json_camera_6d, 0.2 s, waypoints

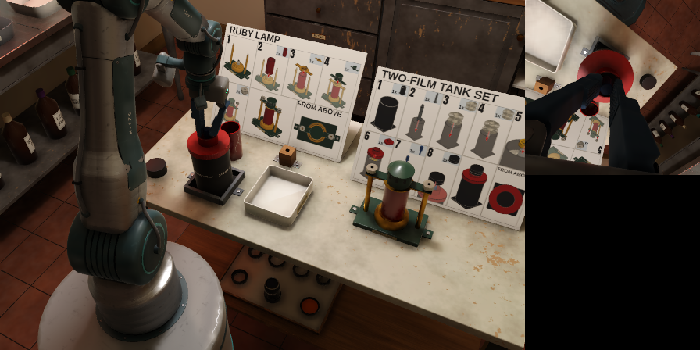R -144 -111 1196, -5 71 70, -97 -19 12, 18. Base. Camera 945, -5 -71 -70
{"arm": {"position": [-0.144, -0.111, 1.196], "rotation": [-0.219, 0.680, -0.700, -0.974, -0.191, 0.120], "gripper": 0.018}, "base": [0.000, 0.000, 0.000]}

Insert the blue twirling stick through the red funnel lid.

{"arm": {"position": [-0.144, -0.112, 1.196], "rotation": [-0.219, 0.679, -0.700, -0.974, -0.190, 0.120], "gripper": 0.024}, "base": [0.000, -0.001, 0.000]}
